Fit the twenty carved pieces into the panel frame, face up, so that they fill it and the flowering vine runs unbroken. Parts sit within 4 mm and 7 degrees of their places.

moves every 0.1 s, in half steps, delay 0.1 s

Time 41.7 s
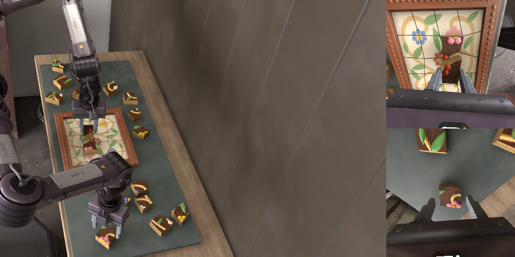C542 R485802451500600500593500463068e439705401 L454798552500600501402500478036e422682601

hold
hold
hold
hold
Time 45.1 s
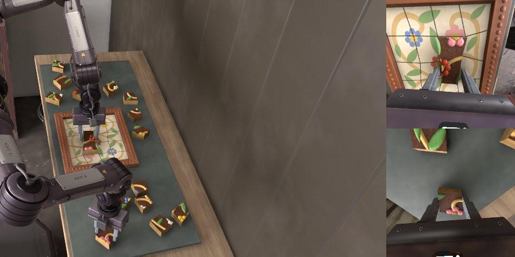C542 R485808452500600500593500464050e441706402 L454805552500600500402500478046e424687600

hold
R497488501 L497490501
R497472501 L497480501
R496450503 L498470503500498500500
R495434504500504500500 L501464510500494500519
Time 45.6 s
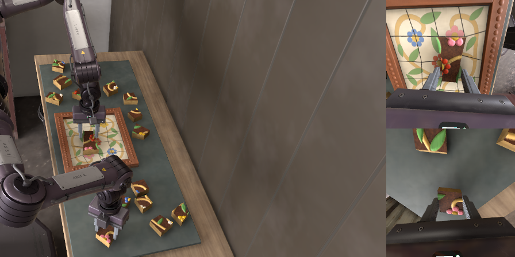C542 R485804452500600500593500464050e440706402 L454803552500600500402500478046e424686601

R493444517500514500500 L509474528500480500500
R489466533500526500500 L521488553500464500500
R481484558498546499500 L535498581500444500500
R476494580500564500500 L544500602500428500500
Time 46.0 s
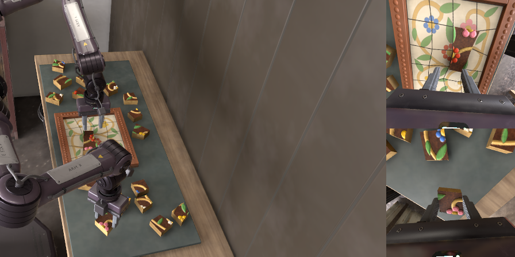C542 R483795456500600500586500450050e439705401 L458798560500600500409500459047e421684605

R472498592500576500500 L547500613500422500500
R470498595500582500500 L548500616501420498500
R469498597500584500500 L548498614501418498500e481538538
R469498597502584501500 L548498614500418500500
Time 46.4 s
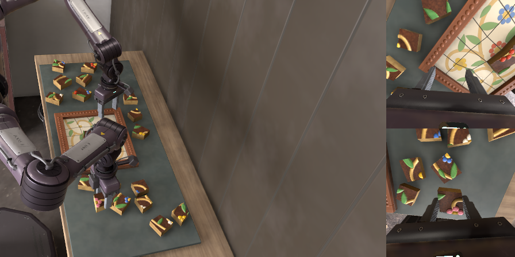C542 R478794477500600499546499411050e451702410 L469798584500600500448500415065e415688616

R469498597502584501500 L547500613500418500500
R469498597500584500500 L546500610501420498500
R469500597500584500500e557492596 L541506599501430498500
R469500597501584498500e549484601 L535514581501444498500
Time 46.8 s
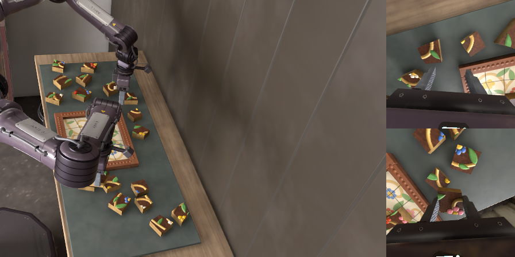C542 R472794498500600500484500401050e465701427 L480799609500600500507500400065e413696620

R469498597501584498500e541494603 L521516553500462500500
R468500594500582500500e533496605 L509510525500480500500
R472506583502572501500e522494592 L501504510
R478510568503560499500e513504576
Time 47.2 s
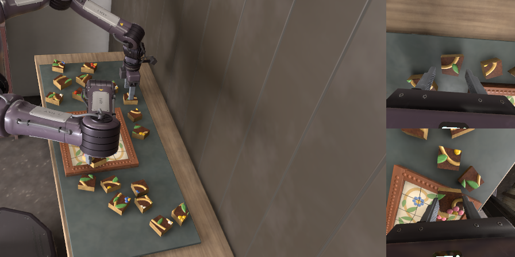C542 R465795519500600500431500428050e474699449 L485802619500600499532499405065e415701618

R485512544500540500500 L497500496503500499500
R491510520500522500500
R496506507 L497498496500500500500
hold
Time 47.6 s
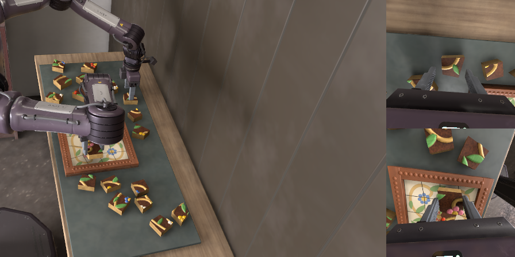C542 R463798528500600500414500449050e476700461 L485802619500600500532500405065e416701618

hold
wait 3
R499498497 L497498498
R500498496 L496498495
hold
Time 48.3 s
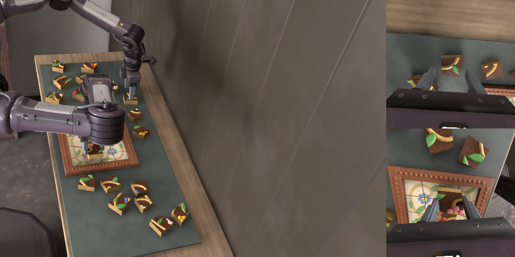C542 R463798528500600500414500449050e476701461 L485802619500600500532500405065e416701618

hold
hold
R498500499500502500500
R501504498 L498500499
R501508498 L498504499500502500500
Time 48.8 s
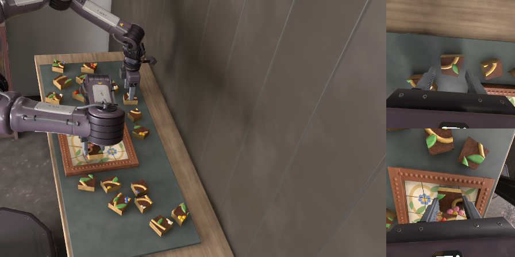C542 R463798528500600500414500449050e476701461 L485802619500600500532500405065e416701618

R498512499 L499508497
R496516500 L499514497
R497518501 L497518498
R500522500 L497518498
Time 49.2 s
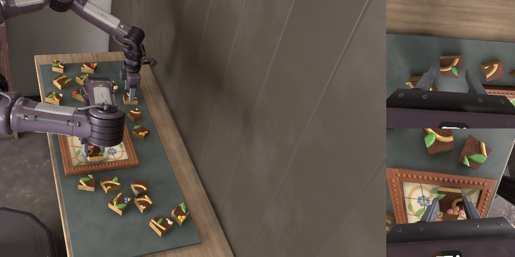C542 R463801528500600500414500449050e476702462 L485804619500600500531500405065e416703617

R500522500500500500510 L498516499501500498473
R498514499 L498510499
R498504499 L496504500
R498500499 L497500498
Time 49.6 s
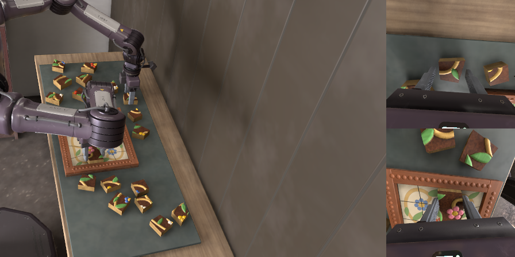C542 R463805528500600500414500449050e476705463 L485808619500600500531500405065e417705617

hold
hold
hold
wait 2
R498490499 L497488498
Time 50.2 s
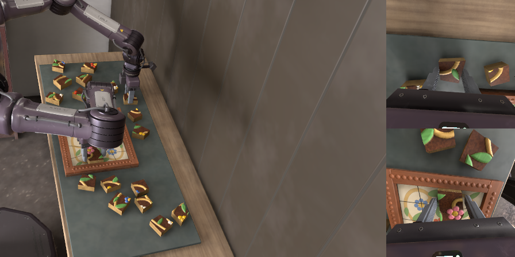C542 R463805528500600500414500449060e476705463 L485808619500600500531500405048e417705617

R498480499 L497474498
R500470496501498498500 L497450498
R505464491500494500510 L494434494
R521474475500480500500 L489444478
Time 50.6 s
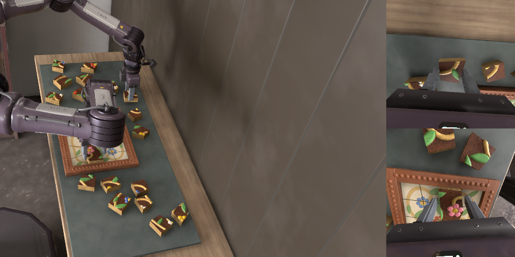C542 R464802528501600500414501449060e476703461 L485803619500600500531500405048e416702618

R542488457500464500500e494478458 L480466457
R566496436500444500500e489478441 L469484423499496502500
R584498419500428500500e483480431 L462494396
R591500407500422500500e479482431 L454500381500496500500
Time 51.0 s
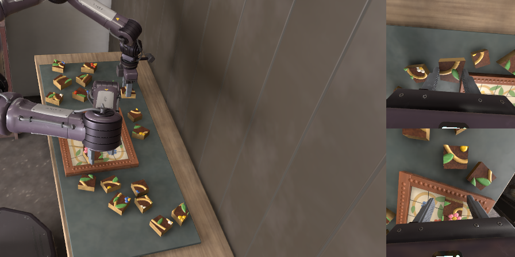C542 R473798519500600500431500428070e475698452 L481794609500600500532500405048e413696621

R594498406500418500500e479484440 L451498374500494500500
R596498407500416500500e480486450 L450498371500494500500
R595498409500416500500e484490463 L450500371500494500500
R595498409499416497500e488490477 L450500371499494502500
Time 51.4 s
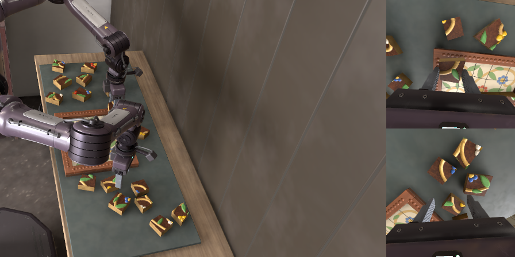C542 R494798499500600500484500401070e470694437 L472794582501600500536500407048e414696620

R595498409499416497500e492506482 L451498374499494502500e537504450
R594500410499418497500e497528485 L449500373500494500500e541488436
R585506414500424500500e504532497 L449498373500494500500e542494429
R566512431500438500500e509524512 L450500376500494500500e540508424
